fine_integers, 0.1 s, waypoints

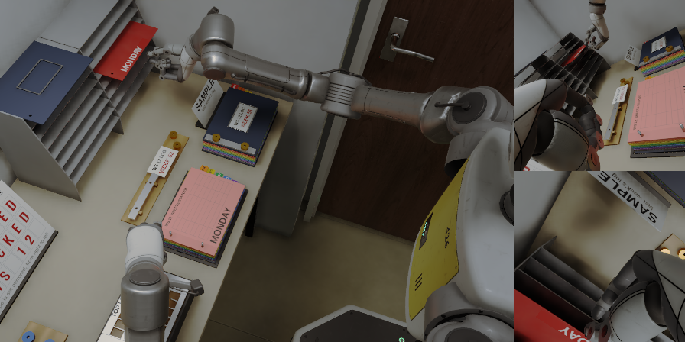R 839 -391 197, 98 1 -21, -21 0 -98, 0, tips 17 39 134, 17 62 135, 7 47 80, -11 44 71. L 618 89 161, 13 -23 -96, -49 83 -27, 0, tips 25 -68 94, 24 -58 110, 6 -43 69, -11 -41 63. Base. Camera 346 483 1128, 12 -56 -82, -95 -31 8
83860,-39097,19705,-13635,13554,-10970,0,1674,3942,13388,1717,6207,13515,718,4708,8019,-1092,4384,7119,61797,8908,16068,-7963,29417,-4017,0,2511,-6784,9388,2386,-5809,10973,586,-4319,6911,-1090,-4106,6304,0,0,0

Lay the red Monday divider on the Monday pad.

84672,-39336,19685,-13664,13585,-10958,71,1680,3980,13392,1774,6193,13530,713,4699,7885,-1094,4395,7040,61794,8958,16088,-8019,29351,-4078,0,2411,-6684,10288,2301,-5013,7539,594,-4301,7026,-1088,-4108,6295,56,36,-1
